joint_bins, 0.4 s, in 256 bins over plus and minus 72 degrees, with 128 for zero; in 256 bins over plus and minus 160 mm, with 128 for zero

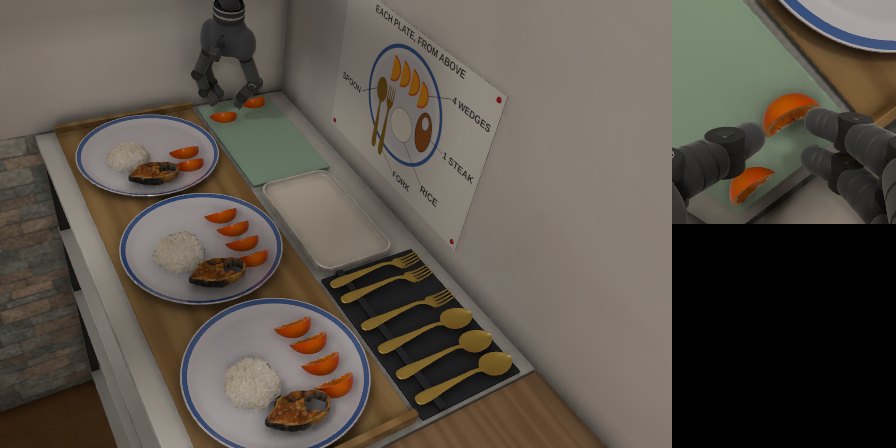R joints 87 22 -112 73 -63 4 36, 910 -118 64, 5 6 -100, -29 96 4, 27, tips 0 -25 176, 15 24 178, -15 24 178. Torso joints 861. Base. Camera -2 -874 771, 67 34 -66, 54 -84 12

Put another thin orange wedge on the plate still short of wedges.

124 125 135 119 117 127 180 46 128 128 128 128 128 128 128 128 128 126 128 128 128
